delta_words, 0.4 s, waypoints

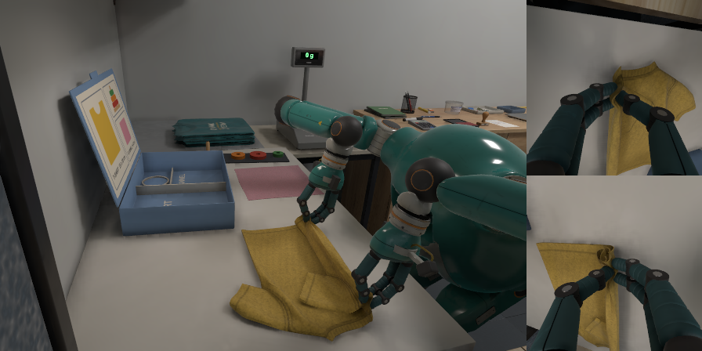R 139 438 743, -28 96 -8, 92 29 25, 0, tips 0 -9 145, 12 5 146, -12 6 146. L 209 435 468, -28 96 -8, -92 -29 -25, 0, tips 0 9 145, 12 -4 146, -12 -4 146. Base. Camera 1243, 2 40 92, 100 -4 0

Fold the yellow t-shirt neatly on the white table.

R right 18 down 16 away 5 tipright 3t500531480i500477487m500475486 L right 18 down 15 away 5 tipaway 1 tipright 3t500470481i500523487m500523487
